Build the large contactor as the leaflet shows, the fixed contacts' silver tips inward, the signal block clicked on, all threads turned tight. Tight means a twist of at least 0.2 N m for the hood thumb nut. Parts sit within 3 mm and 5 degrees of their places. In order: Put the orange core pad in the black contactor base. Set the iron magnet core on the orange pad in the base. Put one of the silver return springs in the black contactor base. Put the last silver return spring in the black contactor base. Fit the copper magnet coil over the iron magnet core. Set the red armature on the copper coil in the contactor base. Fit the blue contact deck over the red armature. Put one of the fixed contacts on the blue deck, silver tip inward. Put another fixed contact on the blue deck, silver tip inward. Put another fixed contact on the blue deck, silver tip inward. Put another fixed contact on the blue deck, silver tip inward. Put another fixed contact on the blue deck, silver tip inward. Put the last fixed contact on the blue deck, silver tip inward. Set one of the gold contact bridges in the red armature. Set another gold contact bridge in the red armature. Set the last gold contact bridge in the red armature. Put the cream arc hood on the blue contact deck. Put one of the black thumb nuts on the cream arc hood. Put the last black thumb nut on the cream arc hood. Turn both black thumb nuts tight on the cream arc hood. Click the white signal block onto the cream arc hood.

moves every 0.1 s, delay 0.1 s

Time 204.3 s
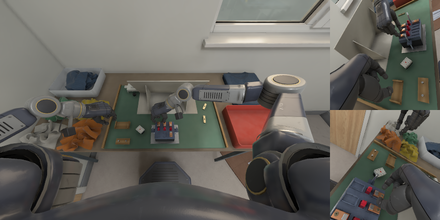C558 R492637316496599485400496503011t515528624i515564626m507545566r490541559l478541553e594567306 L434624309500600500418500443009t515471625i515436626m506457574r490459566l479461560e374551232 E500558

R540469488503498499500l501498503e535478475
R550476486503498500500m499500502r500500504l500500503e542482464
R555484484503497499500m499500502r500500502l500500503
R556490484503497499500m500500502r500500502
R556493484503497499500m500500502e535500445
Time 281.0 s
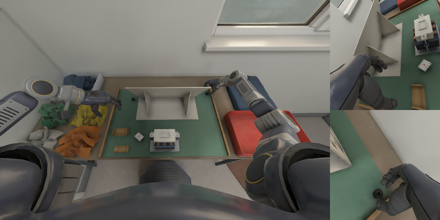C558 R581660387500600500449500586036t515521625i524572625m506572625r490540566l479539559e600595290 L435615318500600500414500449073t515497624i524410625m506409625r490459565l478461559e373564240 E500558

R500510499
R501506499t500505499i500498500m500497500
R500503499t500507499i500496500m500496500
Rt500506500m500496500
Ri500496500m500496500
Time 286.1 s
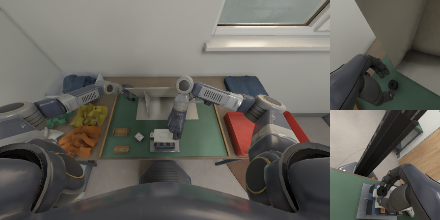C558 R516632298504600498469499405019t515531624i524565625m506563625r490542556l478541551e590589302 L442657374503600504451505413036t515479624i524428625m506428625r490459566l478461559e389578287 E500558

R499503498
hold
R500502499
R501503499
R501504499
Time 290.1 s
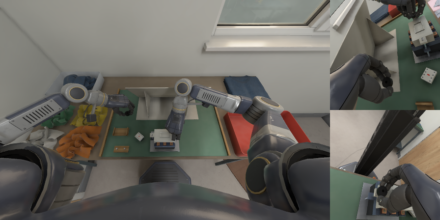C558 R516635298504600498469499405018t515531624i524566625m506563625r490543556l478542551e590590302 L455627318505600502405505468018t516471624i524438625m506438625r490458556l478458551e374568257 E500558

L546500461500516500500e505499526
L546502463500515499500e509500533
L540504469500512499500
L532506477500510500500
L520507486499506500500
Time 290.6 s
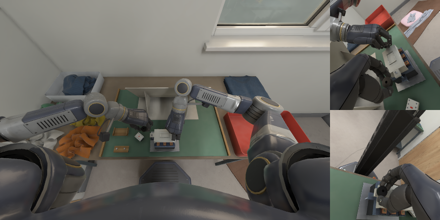C558 R516635298504600498469499405018t515531624i524566625m506563625r490543556l478542551e590590302 L478628299505600501400505495018t516471624i524438625m506438625r490457556l478458551e379569273 E500558

L511508493500503499500
hold
L501501499500501500500
hold
hold
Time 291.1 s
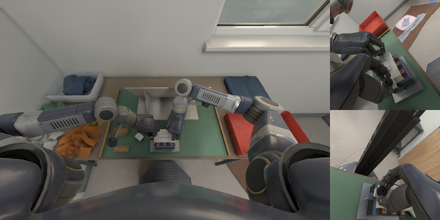C558 R516635298504600498469499405018t515531624i524566625m506563625r490543556l478542551e590590302 L482631296505600500400505500018t516471624i524438625m506438625r490457556l478458551e380571276 E500558

hold
hold
hold
L502500500
hold
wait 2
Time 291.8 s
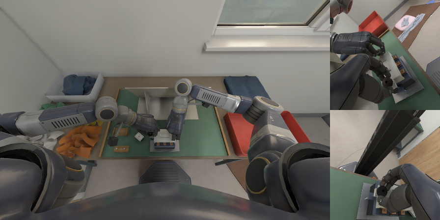C558 R516635298504600498469499405018t515531624i524566625m506564625r490543556l478542551e590590302 L482631296505600500400505500018t516471624i524438625m506438625r490457556l478458551e381571276 E500558

L501500499
L501502500
L502504501
L502504501
L502504501
L502503500
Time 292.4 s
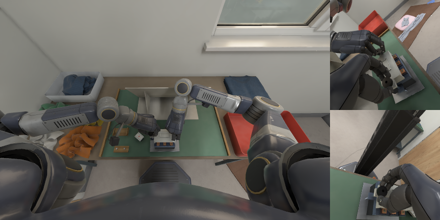C558 R516635298504600498469499405018t515531624i524566625m506564625r490543556l478542551e590590302 L483633297505600500400505500018t516471624i524438625m506438625r490457556l478458551e381572277 E500558

L502502500
L501502500
L500503499
L500503499
L501503499
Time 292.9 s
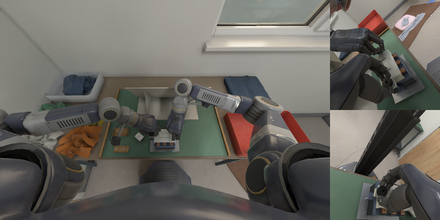C558 R516635298504600498469499405018t515531624i524566625m506564625r490543556l478542551e590590302 L483635297505600500400505500018t516471624i524438625m506438625r490457556l478458551e382573277 E500558

hold
hold
hold
Le500509496
Rt502509497m500496499 Le501523490
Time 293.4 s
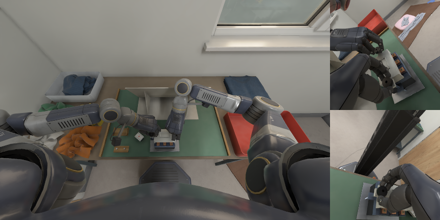C558 R516635298504600498469499405018t515531624i524566625m506564625r490543556l478542551e590590302 L483635297505600500400505500018t516471624i524437625m506438625r490457556l478458551e382575277 E500558

Le502532485
Le505534484
Le507534484
Le509532485
L500500499500500500500e510527487
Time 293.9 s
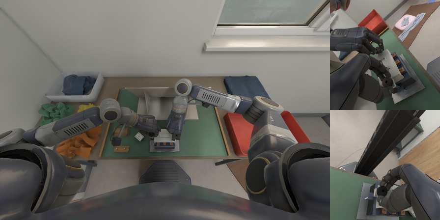C558 R516635298504600498469499405018t515531624i524566625m506563625r490543556l478542551e590590302 L483635297505600500400505500018t516471624i524437625m506438625r490457556l478458551e385593268 E500558

Le506515493
hold
hold
R501500499502519502500e518504485 L501499499500510503500
R501500499503539503500 L501499499500520506500
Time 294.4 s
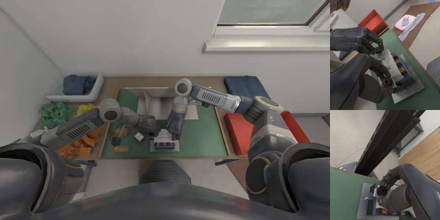C558 R516635298503600499458500409018t515531624i524565625m506563625r490543556l478542551e593591299 L483635297504600500400504506018t516470624i524437625m506437625r490457556l478458551e387596269 E500558

R502499499502550503500 L502500499501526504500
R501500499501555501500e534517449 L501500499501528501500
R500500498501556500500 L500499499500529500500
R499500498501556500500 L500500499500529500500
R499500499500556501500 L500500499500529500500
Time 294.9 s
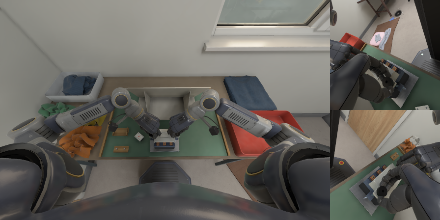C558 R516635298501600501401501489018t515530624i524564624m506562625r490543556l478542551e609600272 L483635297500600500417500556018t517471624i524437625m506438625r490457556l478458551e393592285 E500558

R499500499500554501500 L500500499500528500500
R499500498500552500500t503511497i499495499m500499499 L500500499500526500500e518491525
R498500499500550499500 L499500499500525500500t498489497i499505499
R498500500500548500500t502505499i499498500m500499500e464538484 L499500499500525500500t499495498i499503499m500502499
R498500500500547500500t500501500i500501500m500500501 L499500499500524500500t500501500i500499500m500499500
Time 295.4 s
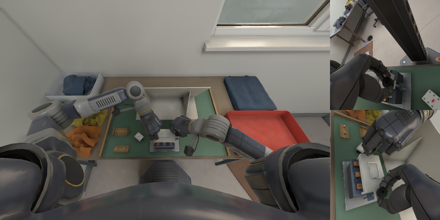C558 R516635298500600500435500576019t514528624i524563624m506562624r490543556l478542551e600616254 L483635297500600500455501589018t516471624i524437625m506438625r490457556l478458551e403588298 E500558

R498499499500523500500t501500500i500503500m500502501 L499500500500505500500t500501500i500498500m500498500
R498501498500484499500t501499500i501504500m500504500 L499500500500476500500t500502500i500497500m500497500e482504482
R499503498500459498500t502500499e535470510 L499500499501458500500t500503500i500496500m500496500
R500502498500452499500i500501500m500503500 L499500499501452500500t500504500i500496500m500495500r500501502l500501502
R501501499500449499500e528462528 L500500499500450500500t499502500m500495500r500501504l500501503
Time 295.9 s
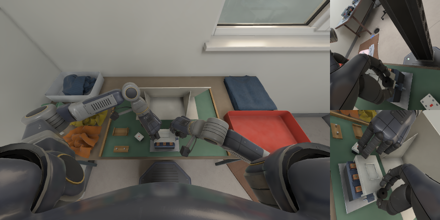C558 R515635298500600500418500557026t514525624i524567624m506565625r490543556l478542551e606610258 L483635297500600500421500562027t517475624i524432625m506433625r490458556l478459551e394591287 E500558

R501500500500447500500m500501500 L500499499500448500500m500497500r500503505l501503504
R500499500499446500500m500502500r500499502l500499501e506471543 L500499499500447500500m500499500r500501506l501501505
R500499500499447500500t500499500i500501500m500503500r500498504l500498503 L500499498500447500500t499500500r500500504
R500499499499448501500t501503501i500499501m500497501r500498510l501497509 L500500498500448500500t499495500i500505500m500504500r500500505l500500505
R500499499500449501500i500498501 L500500499500450500500i500506500m500505500e514535468
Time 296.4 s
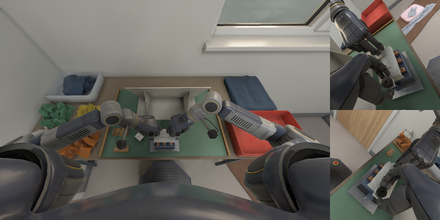C558 R516635298500600500408500461027t515525624i524567625m506568625r490541560l478540554e607596280 L483636297500600500406499467029t515475624i524432626m506431625r490459564l478461558e387599264 E500558

R500500499500450500500t500504500l501499505 L500499500500450500500t500495500m500505500
R500500499500452500500t500505500i500495500m500494500r500500502 L500499501501451501500t500495500i500506500m500505500
R500500500500455500500t500505500i500499500m500494500e468484538 L500499501501454501500t500500499i499506500m500501500
R500500500500482500500t500501499i499498499m500499499 L500500500500481501500t501497499i499502499
R501500499500519500500t500505498i499495498m500498498r500500499l500500499 L500501499500519501500t502492498i499502499m500502499r500500499l501500498
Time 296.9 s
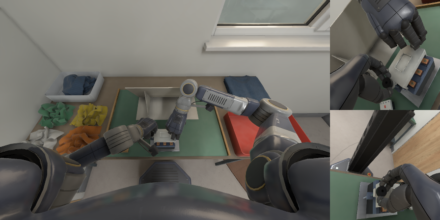C558 R515635298500600500460500409019t515530625i524566626m506562626r490540566l479539560e594589299 L484635297501600500453500412021t514473624i524438626m506436625r490460566l478461560e402618256 E500558

R502500499501542500500t501508497i499492498m500496497r500500497l500500497 L499502499500542502500t502487497i499503498m500504498r500500497
R501500499501549500500t502510497l501500497e532512458 L499501499500549501500t501487497i499505498m500505498l501499497e463454517
R501500499500550500500m500495498r500500497 L499501500500550500500t500488497i499506498r500500497
R501500499500551500500r500500497l501501497 L500500500500551499500t499489497r500500497l501500497e483458534
R500500498500552500500t503510498 L500500500500552499500r500500497l500500498
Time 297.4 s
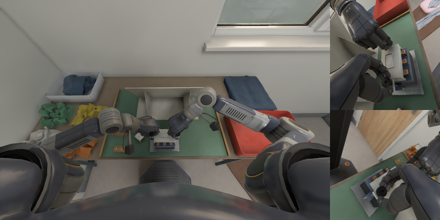C558 R516635298501600500404501474017t514530624i524564625m507561625r490540562l479539556e609597277 L483635297499600500402499480018t516470624i524437625m506436625r490460562l479460556e386595268 E500558

R500500498501553500500r500500497 L500500501500554499500r500500497l500500498
R500500498501553500500r500500497l500500498 L500499501500554500500r500500497l500500498
R499500498500552501500e484535465 L500499500500553500500
R498500498500550501500t503509498i499496499m500497499 L501500500499551499500t499491498i499505499l500500498
R498499499501548500500t502504499i500499500m500499500r500501500 L501499500499549499500t500496499i500502499m500502499l500499500
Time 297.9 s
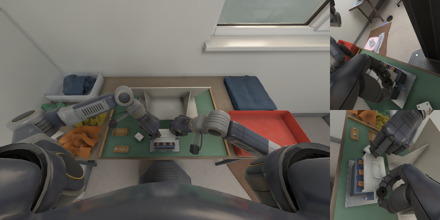C558 R516635298500600499425500566018t513529624i524563625m506560625r490540558l479540553e605611257 L483635297500600500430500571018t516471624i524437625m506437625r490460559l479460553e396587292 E500558

R498499499501544500500t501500500i500501500m500501500r500500501l500500501 L500499500500545499500t500500499i500499500m500499500r500500501l500500501
R498499499501515500500t501499500i500503500m500503500 L500499500500516500500t500501500i500498500m500497500e513495514
R498500498500478499500t502499500i500505500m500504500 L500499500500479500500t499503500i500497500m500496500
R499501498500457499500t502498500i500505500m500505500e535466510 L500500499500458500500t499503500i500496500m500496500e470508467
R499500498500451500500 L500500499500452500500
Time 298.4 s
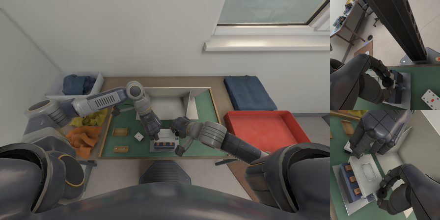C558 R516635298501600500426501568025t514525624i524567625m507564625r491540559l479540554e604612258 L483635297500600500431500573025t516474624i524434625m506433625r490460560l478460554e396587292 E500558

R500500499500450500500i500502500e526459527 L500499499500450500500i500497500r500500502l500500501
R500499500500449500500m500503500r500500502l500500502 L500499499500449500500t500501500l500500503
R500499500500449501500t501500500r500501503l500500503 L500500499500449500500l501501504
R500499500500450501500r500500504l500500503e492482540 L500500499500450500500r500500502
R500499500499450501500t501505500i500496500m500496500r499500505l500499504 L500500498500451500500t499496500i500504500m500503500r500499504l501500503
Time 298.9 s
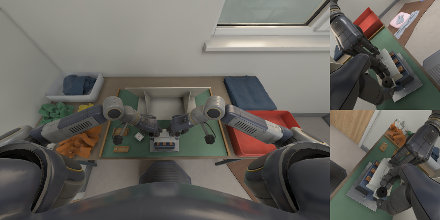C558 R516635298501600501402501479029t514524624i524569625m507568625r491541562l478540556e610594277 L483636297500600500401500485029t516475624i524431625m506431625r490460562l479461558e385593269 E500558

R499499499499450501500 L500499499500451500500i500505500m500504500l500500502e513537469
R499499499500450500500t501505500i500495500 L500499500500450501500i500505500m500504500
R500500499500452500500t500505500i500495500m500496500r500500501 L500499501501451501500t500496500i500505500m500504500
R501500499500455500500i499500500m500496501e467487536 L500499501501454501500t501501500i500505500m500504500
R501500499500482500500t500499500 L500500500500481501500i500505500m500499500
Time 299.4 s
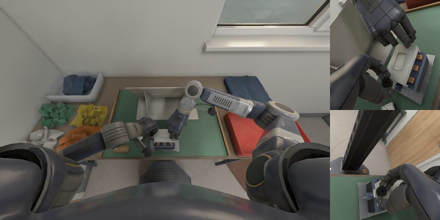C558 R516635298500600500459500409020t515530625i524566626m506563625r490540566l478539559e595588300 L483635297501600500452500412021t514473625i524437626m506437625r490459565l479461560e400616258 E500558

R501501499500520500500t500503499i499496499m500500499 L500501499500519501500t501496499i499501499m500500499
R502501499501542500500t501507498i499492498m500498498r500500498l501501498e531511466 L499502498500542502500t501490498i499502499m500502499r500500499l500500498
R501500499501548500500t501512496i499491498m499496497r500500497 L499501498500549501500t500486497i499504498m500505498r500500497l501500497e462450517
R500500499500550500500t502511497l501501497 L499501499500550500500i499506498
R500500499500550501500t502510498i499494499r500500497 L499501500500550499500t500490497i499507498m500506498r500500497l501499497e484454532
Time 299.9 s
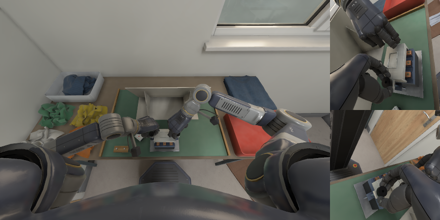C558 R516635298501600500411501455018t514530624i524565625m506562624r490540564l479540557e607593283 L483635297499600500408499462018t515470624i524437625m506436625r491460563l479461557e386596266 E500558

R500499499501550501500t503508498i499495499m500498499r500500497l501500498 L500500501499550499500r499500497
R500500499501551500500l500500498 L500500501500551499500l500500498e510481539
R499500499500551500500t503510498r500500497l500500498 L500500501500552499500r500500497l500500498
R499500499500550500500t503511497i499494498m500497499l500500498e487534469 L500499500500551500500
R498500499500550500500t503512497 L500499500500551500500t499490498i499505499m500504499l500500498
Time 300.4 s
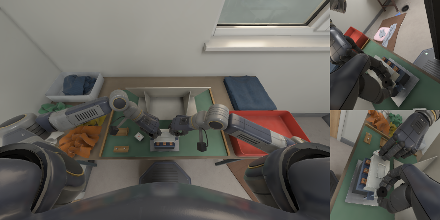C558 R516635298500600500412500547019t514529624i524564625m506562624r490540560l479540554e610604262 L483635297499600500416499553019t515471624i524438625m506437624r490460559l479460554e391585287 E500558

R498500499500549500500t502506499i500498500m500499500 L500500500500549499500t500495499i500502499m500502499l500500499
R498499500501547500500t501500500i500501500m500501500r500500501l500500501 L500500500499547499500t500500499i500499500m500499500r499500501l500500501e536490538
R498499500501534500500t501499500i500503501m500502500 L500499500500534500500t500501500i500498500m500498500
R499500499500515500500t502499499i500505500m500504500 L500499500500516500500t499503500i500497500m500497500
Rt502499499i500506500m500505500 Lt499503500i500497500m500496500
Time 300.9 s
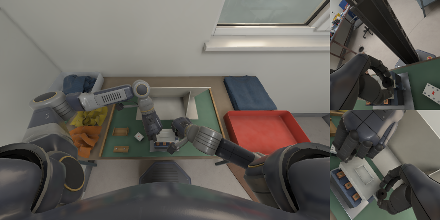C558 R516635298499600500462499592025t512524625i524566626m506563624r490540560l478540554e594620257 L483635297501600500469500595023t516473624i524435626m507435625r490460560l478460554e405582303 E500558

Ri500504500
R499501498500500499500 Lt500501500i500497500r500500501l501500501
Rt501500500 L500500499r500500502l500500502
R500500499t501500500 Lm500499500r501501503
Lr500501503l500500502
